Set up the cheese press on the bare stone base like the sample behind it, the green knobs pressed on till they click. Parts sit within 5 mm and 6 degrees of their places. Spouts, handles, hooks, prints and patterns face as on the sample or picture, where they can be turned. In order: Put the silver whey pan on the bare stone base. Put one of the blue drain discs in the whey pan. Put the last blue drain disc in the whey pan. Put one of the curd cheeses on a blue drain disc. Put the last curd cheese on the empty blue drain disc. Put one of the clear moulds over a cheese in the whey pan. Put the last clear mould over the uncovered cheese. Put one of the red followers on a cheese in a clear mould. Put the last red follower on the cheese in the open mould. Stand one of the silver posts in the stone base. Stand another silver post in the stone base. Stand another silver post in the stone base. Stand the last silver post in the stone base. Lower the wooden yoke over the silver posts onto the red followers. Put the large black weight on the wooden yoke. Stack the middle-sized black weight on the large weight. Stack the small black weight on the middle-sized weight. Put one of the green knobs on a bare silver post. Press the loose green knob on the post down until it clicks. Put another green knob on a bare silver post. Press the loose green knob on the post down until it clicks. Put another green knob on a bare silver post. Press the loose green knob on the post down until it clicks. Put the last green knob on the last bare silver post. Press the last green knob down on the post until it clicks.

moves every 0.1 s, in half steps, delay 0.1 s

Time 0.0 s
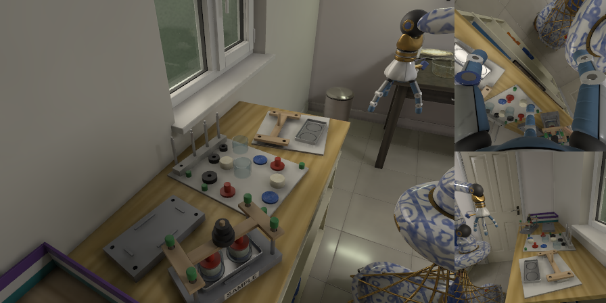C535 R633614481499600501485501401142t500418647i571541647m429541647e679543414

hold
R497504505500504500500
R491510512500512500500
R481518525500520500500
R473526535500528500500
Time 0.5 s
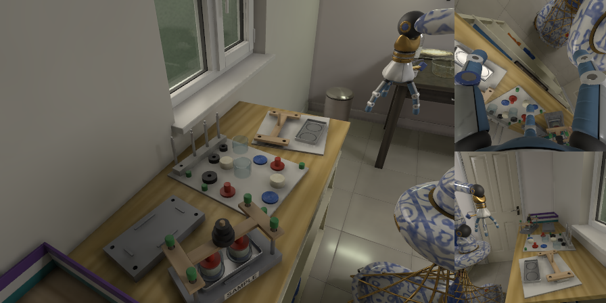C535 R631616483499600501479501402142t500418647i571541647m429541647e677543415

R468530540502534500500
R466532541502536500500
R466532541500536500500
R467534542500536500500
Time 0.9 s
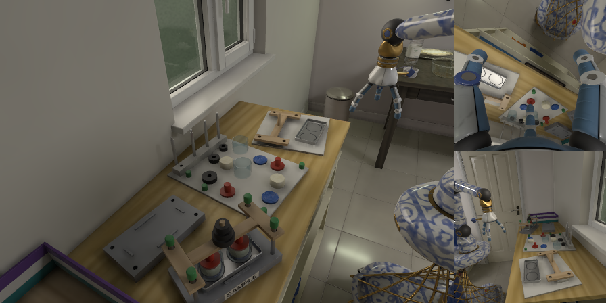C535 R624622492500600501455501411142t500418647i571541647m429541647e667543423

R465534543502534500500
R466532541502534500500
R466532541502536502500
R467532542502536502500
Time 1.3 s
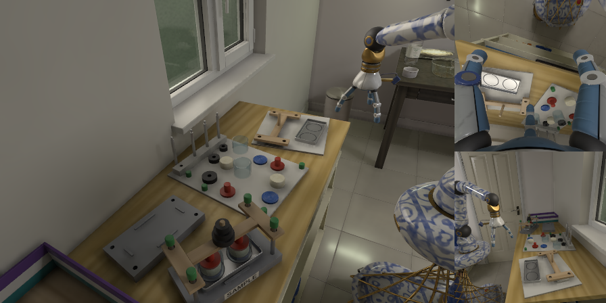C535 R617630501501600500432501426142t500418647i571541647m429541647e656545432

R467532542502536500500
R467532542502536500500
R467532542502536500500
R469532542502536500500
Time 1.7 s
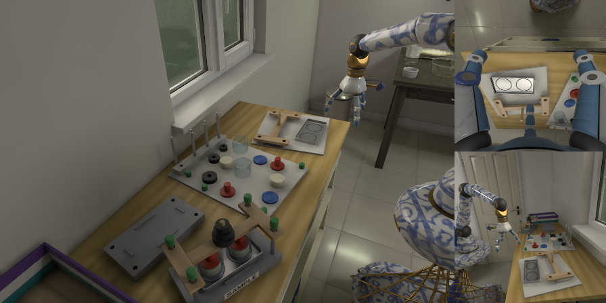C535 R609637511501600501414502448142t500418647i571541647m429541647e646550441

R466534541500534502500
R466534541500534502500
R467532542502536500500
R467534542502536500500
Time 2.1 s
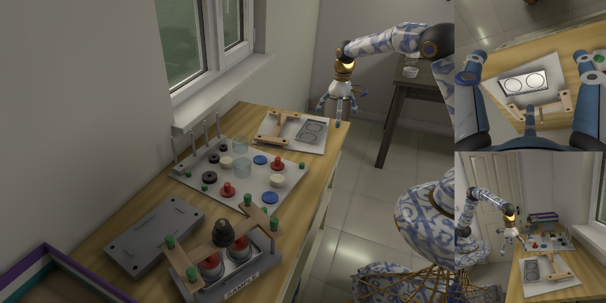C535 R602645520502600500404501474142t500418647i571541647m429541647e636557449

R467534542502534502500
R467534542502534502500
R466534541500536500500
R467536542500536500500
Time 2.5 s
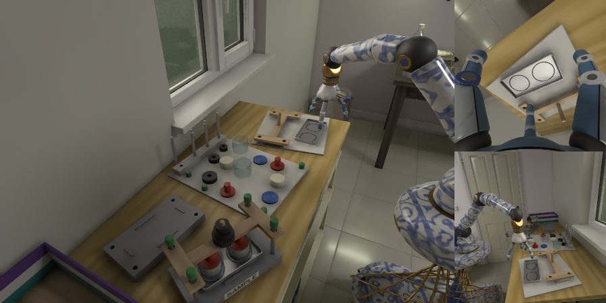C535 R594652530502600500400502501142t500418647i571541647m429541647e627567458

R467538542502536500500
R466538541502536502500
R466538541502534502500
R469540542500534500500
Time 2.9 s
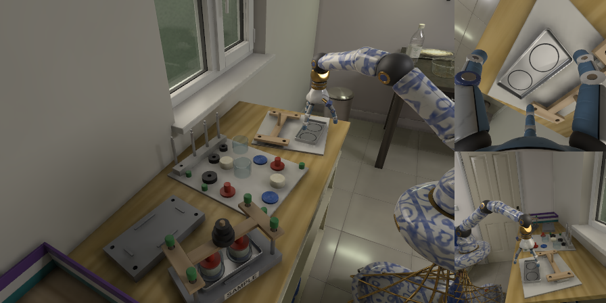C535 R587661539502600499404502529142t500418647i571541647m429541647e621580467

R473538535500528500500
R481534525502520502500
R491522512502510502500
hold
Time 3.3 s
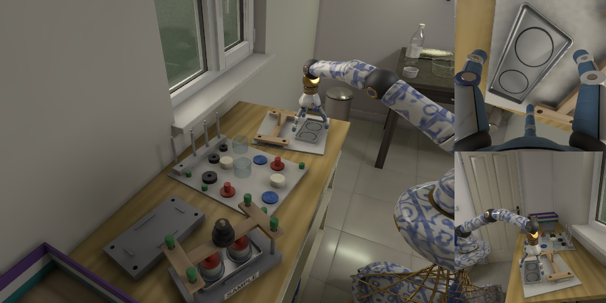C535 R582668546502600499411503546142t500418647i571541647m429541647e618595475

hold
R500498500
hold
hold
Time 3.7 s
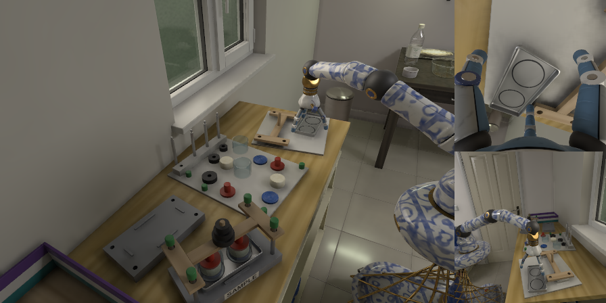C535 R581669546502600499411502546142t500418647i571541647m429541647e618596475

R500494500500502500500
R500484500e498484498
R500468500e498466498
R500456500e500456500
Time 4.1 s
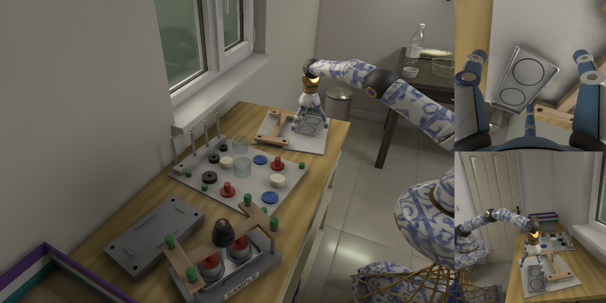C535 R581666546502600499412502547142t500418647i571541647m429541647e618595475

R500448500e502454500
R500446500e502454500
R500452500e500458500
R500460500e500460500
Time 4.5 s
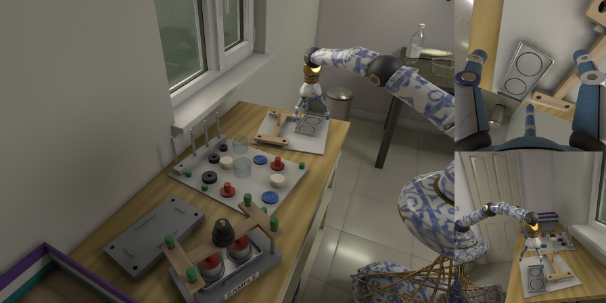C535 R581655546502600499412502547142t500418647i571541647m429541647e618584475

R500462500e500460500
R500460500e500458500
R500466500e498460500
R500482500e498474500
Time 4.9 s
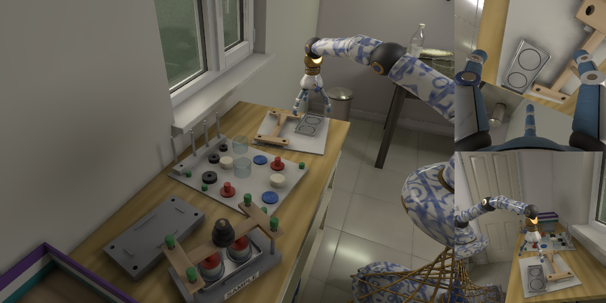C535 R581646546502600499412502547142t500418647i571541647m429541647e618575475

hold
hold
hold
hold
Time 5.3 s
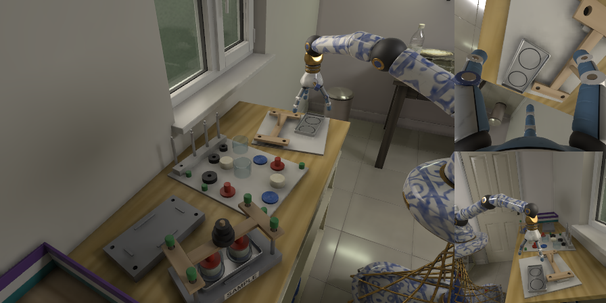C535 R581645546502600499412502547142t500418647i571541647m429541647e618572475

hold
R514508509500494500500
R533520519500488500500
R554532531500480500500
R567542540500474500500
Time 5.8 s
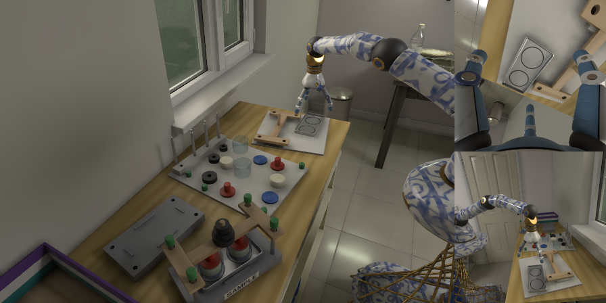C535 R585647548502600499410502543142t500418647i571541647m429541647e619572477

R572550545500470500500
R569554544500472502500
R555550533500478502500
R534544521500486500500
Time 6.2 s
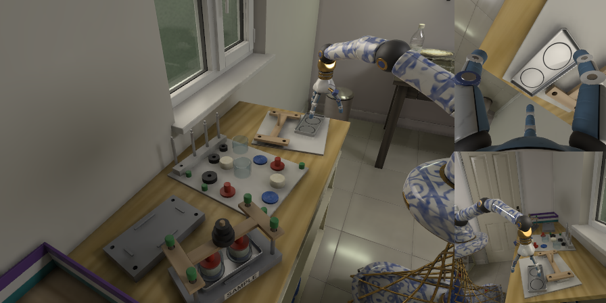C535 R600658557502600500403502523142t500418647i571541647m429541647e626576483

R515526511
hold
hold
hold
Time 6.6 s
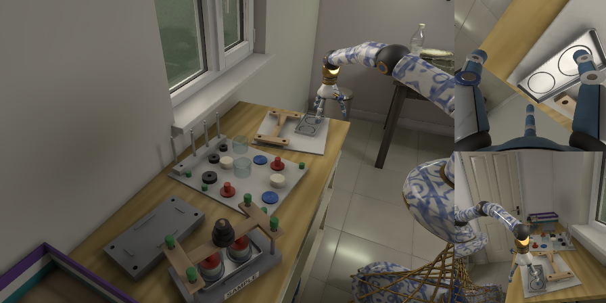C535 R604664560502600500401502517142t500418647i571541647m429541647e628580486

R500500500
B503502498
B509506494
B515510490
B521513486
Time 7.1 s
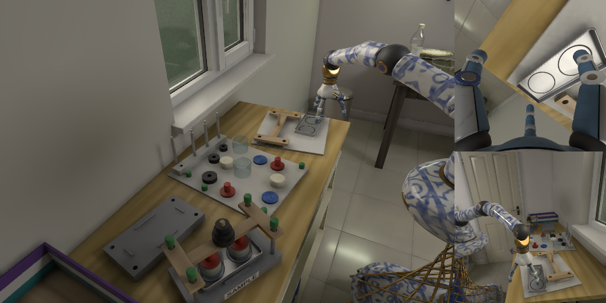C535 R604664560502600500402502518142t500418647i571541647m429541647e627580486

B527516482
B532519479
B536522476
B539524474
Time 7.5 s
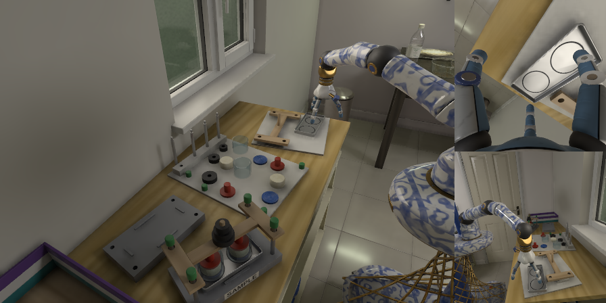C535 R599664559502600500403502523142t500418647i571541647m429541647e618580484

B542526472
B543527471
B544527470
B545527470
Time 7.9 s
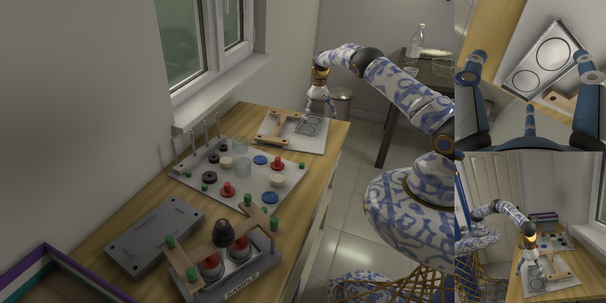C535 R592664558502600499405502531142t500418647i571541647m429541647e605580481

B544526471
B542525472
B538524474
B535522476
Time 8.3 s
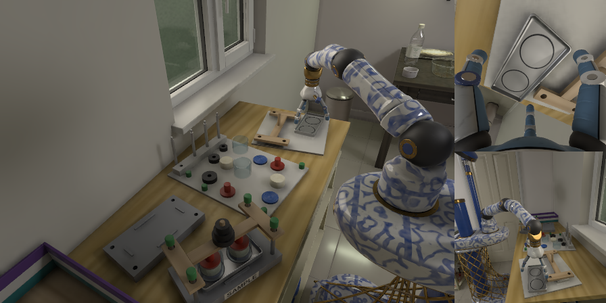C535 R584664557502600499408502540142t500418647i571541647m429541647e590580480

B531519480
B526516483
B520512486
B514509490
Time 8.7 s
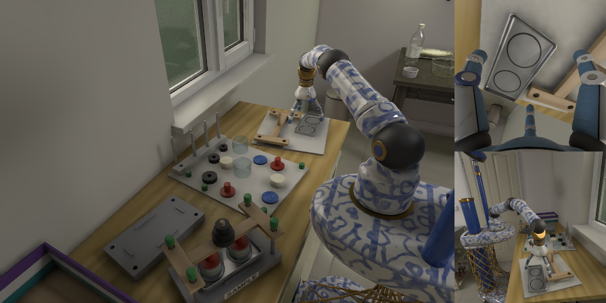C535 R578664557502600499411502546142t500418647i571541647m429541647e579580480

B508505495
hold
hold
R514508509
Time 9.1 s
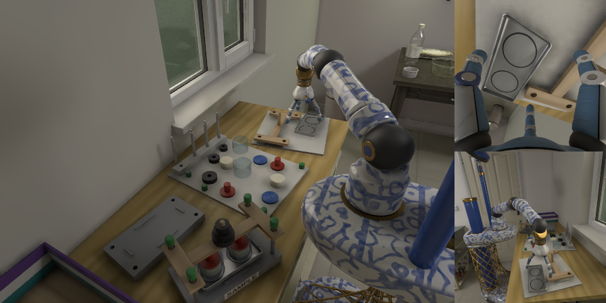C535 R577664557502600499412502547142t500418647i571541647m429541647e576580480

R526514517
R531522520
R524522517
R512514509
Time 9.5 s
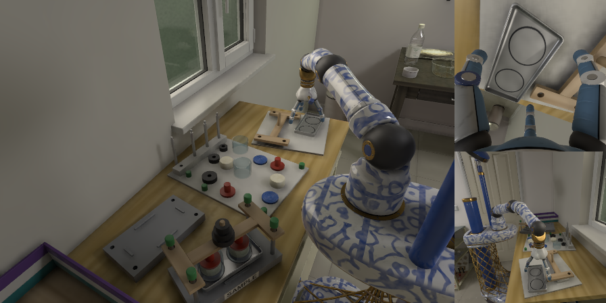C535 R582667560502600499412502547142t500418647i571541647m429541647e580586482

hold
hold
hold
R500512502
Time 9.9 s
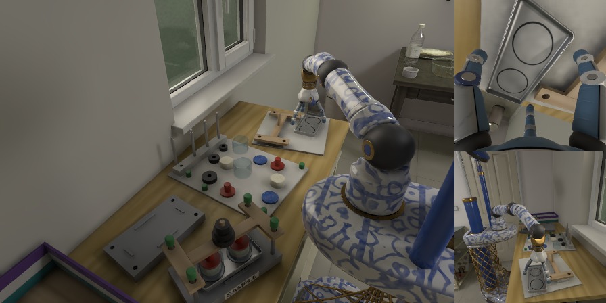C535 R583669562502600499412502547142t500418647i571541647m429541647e582589483

R503524503
R503526503500498500500
R500522500
R498512500
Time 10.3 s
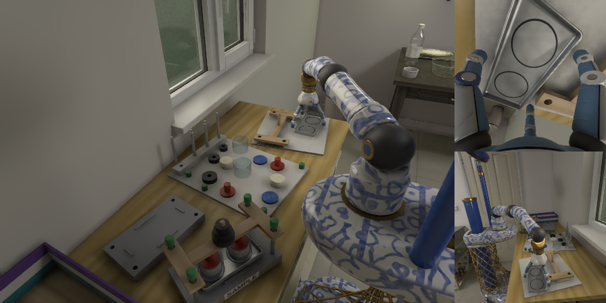C535 R584674562502600499411502546142t500418647i571541647m429541647e582592483

R500504500
hold
R500500500
hold
Rt500503500i498499500m502499500
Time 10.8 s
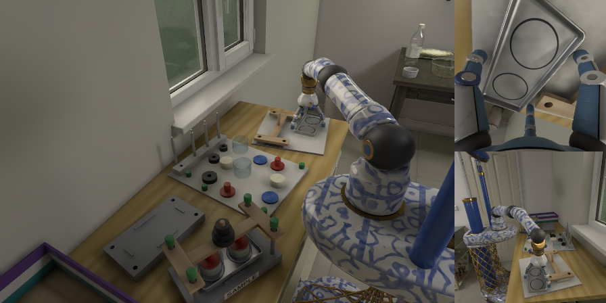C535 R584675562502600499411502546142t500418647i571541647m429541647e583593484

Rt500505500i496498500m504498500
R500500500500502500500i496498500m504498500
Rt500504500i496498500m504498500
Rt500503500i496498500m504498500
Rt500503500m504498500
Rt500503500i497498500m503498500
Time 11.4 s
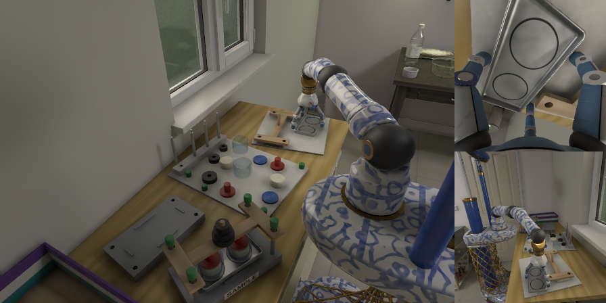C535 R584675562502600499412502547134t500424647i565538647m435538647e583594484

Rt500499500i497498500m503498500
Rt500498500i497498500m503498500
Ri497498500m503498500
Rt500499500i497498500m503498500
Ri497498500m503498500
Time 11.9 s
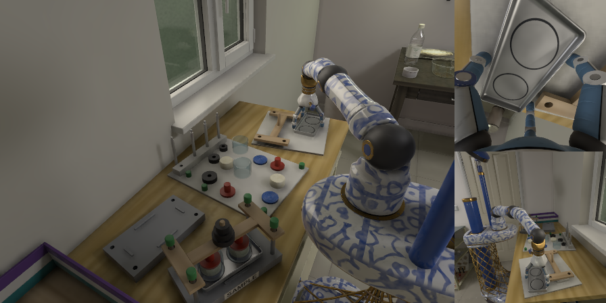C535 R584675562502600499412502547127t500424647i560535647m440535647e583594484

Ri497498500m503498500
Ri497498500m503498500
Ri497498500m503498500
Ri497498500m504498500
Ri501500500m504498500
Rm504497500
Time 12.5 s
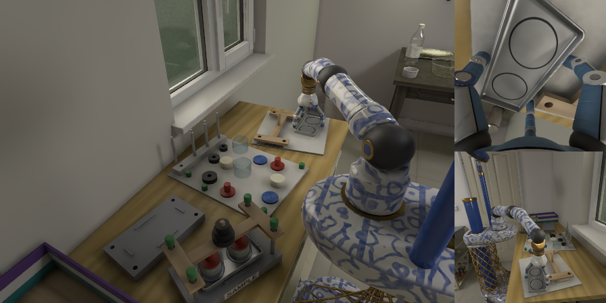C535 R584675562502600499412502547121t500423646i556533647m445533647e583594484

Rm504497500
Rm504497500
Rt500503500m500499500
Rt500511501i494497500m505496500
Rt500515502i489494501m510493501
Rt500516502i485491501m515490500
Ri488491501m514489500
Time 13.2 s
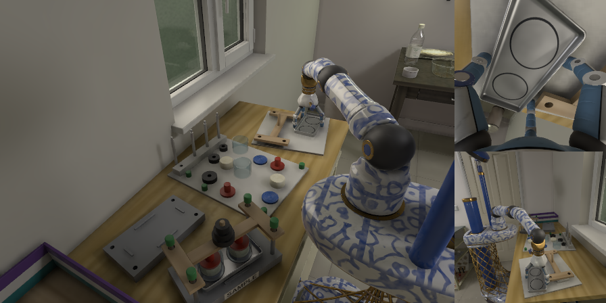C535 R584675562502600499412502547115t500426646i553533647m449532646e583594484

Rm512490500
hold
R500496498
R497480495
R493462489
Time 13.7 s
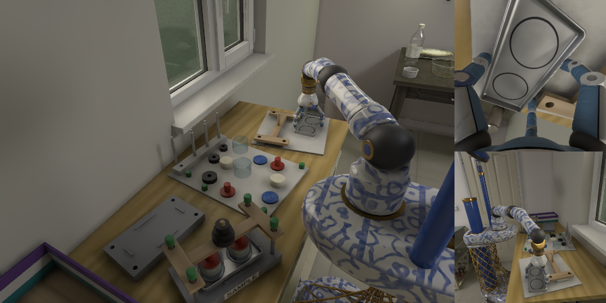C535 R584675562502600499412502547111t500426646i550532647m453532647e582593484

R478450468500502500500
R462448443m507489500
R450456423
R446466414500502498500
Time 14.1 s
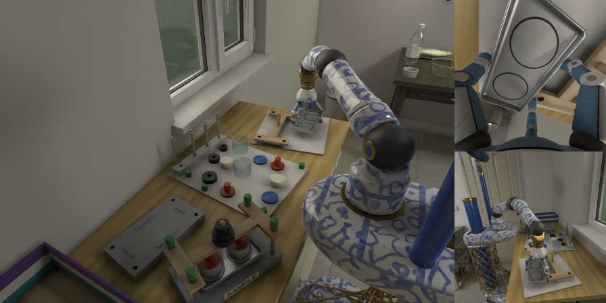C535 R579666555501600500412501548110t500426646i549532648m453532647e576576479

R441474411
R439478411498502500500
R437484412498504500500e456444442
R437486412
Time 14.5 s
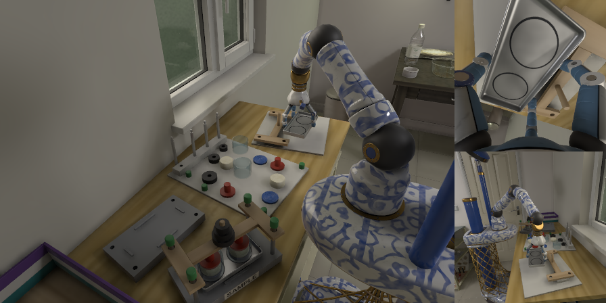C535 R566660536501600500413501549110t500426646i549532648m453532647e566557466

R435488414498502498500
R435492414498502498500m506488500
R433494415
R431494415498502500500
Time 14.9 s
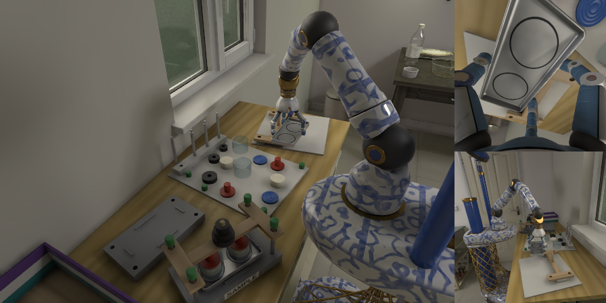C535 R551658517502600500414501551110t500426646i549532648m453532647e558547453

R432494417498504500500m508490500
R432496417
R432496419498502498500
R430496419
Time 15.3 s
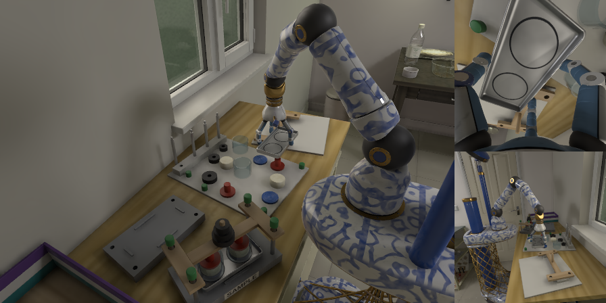C535 R536657498501600500415501553110t500426646i549532648m453532647e552541440

R430498419500502500500e472494447
R428500420500504500500
R429500422
R427500422
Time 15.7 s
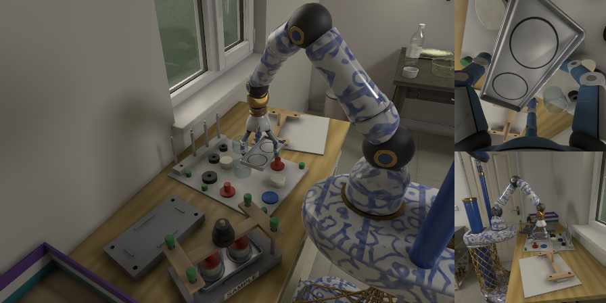C535 R520657480502600500416502555110t500426646i549532648m453532647e546539428

R425500423498502500500
R425500425
R425500425500502500500
R424502425500502500500
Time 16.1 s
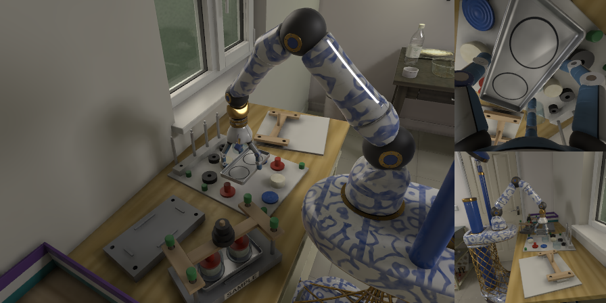C535 R503658463502600499417502556110t500426646i549532648m453532647e541540419

R422502426500502500500
R422502427500502502500
R422502427498502502500e470526458
R420502430498502500500
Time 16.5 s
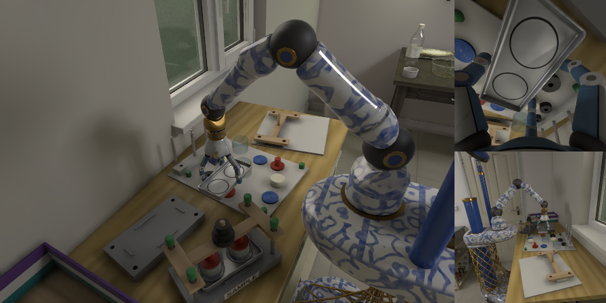C535 R486658446502600499418502557110t500426646i549532648m453532647e534544409

R420504430500502500500
R420506430500502502500
R419506430500502502500
R417506433
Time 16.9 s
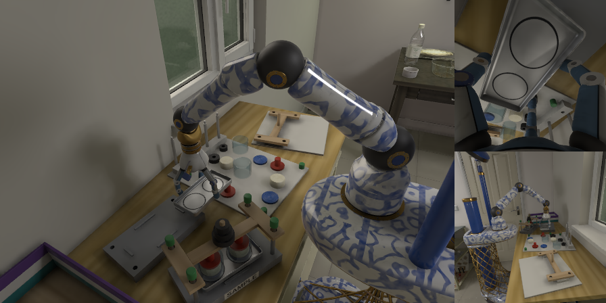C535 R468659431502600499419502559110t500426646i549532648m453532647e527552401

R417508433498502500500
R417510435498504502500
R418514439
R422516444
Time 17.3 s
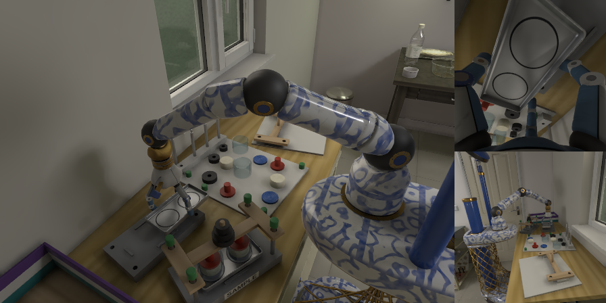C535 R449661415502600499420503561110t500426646i549532648m453532647e519565396

R441520456
R463522473498502500500
R483512489
R494504499
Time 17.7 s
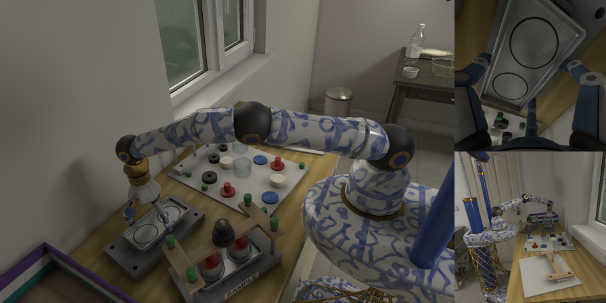C535 R436666405502600499421503561110t500426646i549532648m453532647e512582395

hold
R500498500500500502500
hold
hold
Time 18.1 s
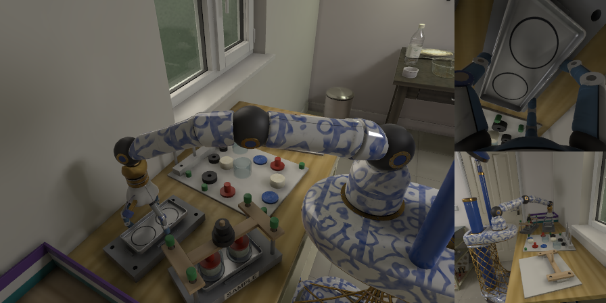C535 R435666405501600498421502562110t500426646i549532648m453532647e512583395

hold
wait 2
R500496502
hold
hold
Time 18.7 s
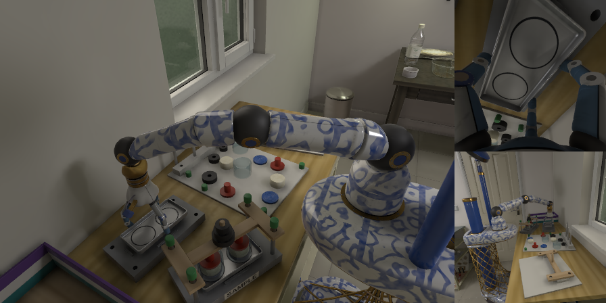C535 R435666405501600498421502562110t500426646i549532648m453532647e512582395

hold
R500504500
R498510498
R498512498
R500512500
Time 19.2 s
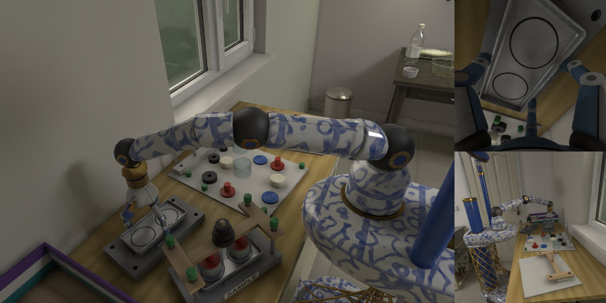C535 R435668405501600498421502562110t500426646i549532648m453532647e512584396

R502512500
R502510500
R500504500
hold
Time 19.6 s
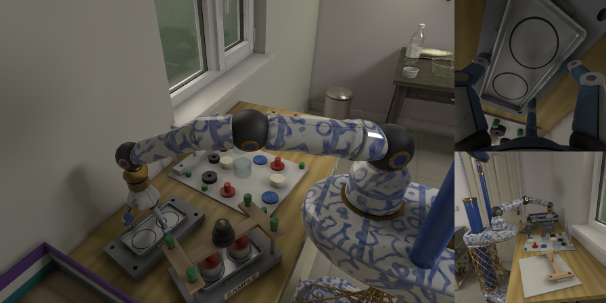C535 R435670405501600498421502562110t500426646i548532648m453532647e512585396

hold
R500502500t500511502i495495500m506493500
Rt500504501i498498500m502497500
Rt500499500i501500500m499500500
R500500500500502498500t500499500i502500500m499500500
Rt500499500i503501500m498501500
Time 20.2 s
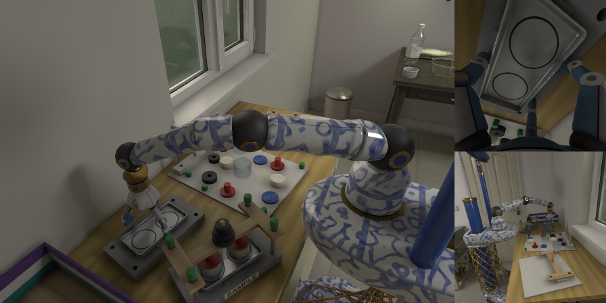C535 R435670405501600498421502562112t500424646i548533647m453533647e511585396

R502500500500502500500t500498500i503501500m497501500
R502500500t500497500i507503500m492503500
R500496500t500495500i513505500m482507500
R500480500t500494500i517507499m479508499
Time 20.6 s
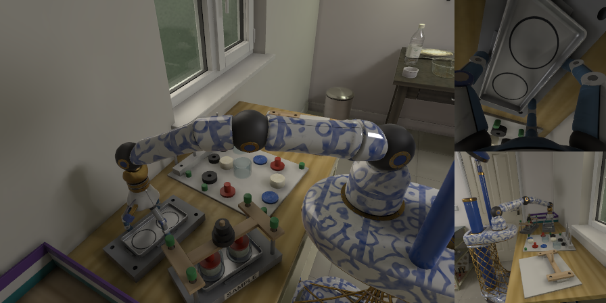C535 R435670405502600498422502563121t500421645i553535648m448535647e511586396

R500466500500496500500t500497501i515506499m484506499
R500474500t500500501m492502499
Rm498500500
R500498500i501500500
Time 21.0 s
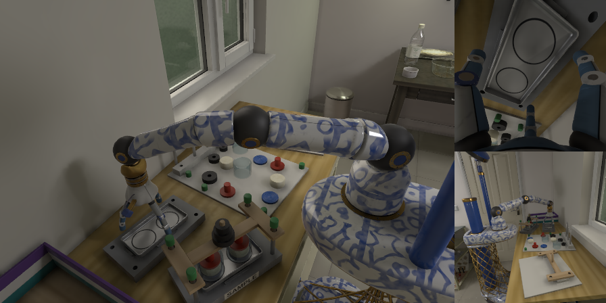C535 R435665405502600498421502561142t500417646i570542647m429542646e512583396

hold
R503498503t500504500i498498500m503498500
R514494515500502500500t500510500i493495500m508495500
R532488532500506500500t500513500i490494500m511493500
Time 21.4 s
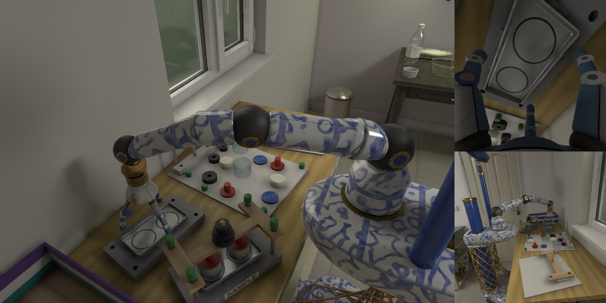C535 R435665406502600498421502561142t500420647i569540647m431540647e512583396

R555484551500508500500t500511500i490494500m510494500
R570486566500510500500t500508500i490494500m510494500e530422504
R578488574502512500500t500506500i490494500m510494500
R581488578502512500500t500505500i490494500m510494500
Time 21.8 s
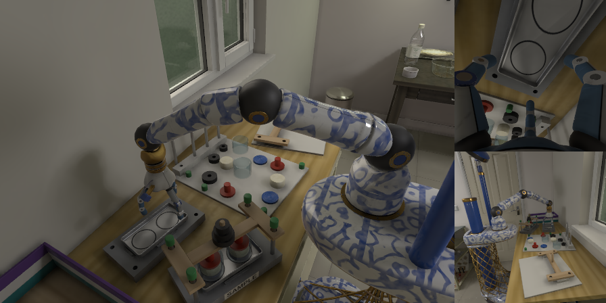C535 R448662418501600498425502567116t500433647i557533647m444533647e517568396

R581490578500512500500t500505500i490494500m510494500
R579492578502512498500t500506500i490494500m510494500
R579492578502512498500t500508500i490494500m510494500
R579492578502512500500t500509500i490494500m510494500
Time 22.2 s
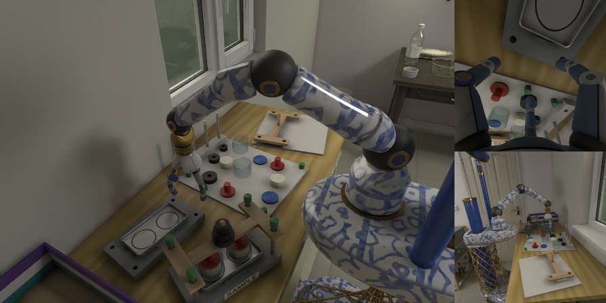C535 R466661435500600499432501573093t500440647i545526647m456526647e524555402

R579492578500512500500t500509500i496498500m504497500
R579494576500512498500t500509500i496498500m504498500
R579494576502512498500t500508500i497499500e523480530
R579494576502512500500t500501500e521482530
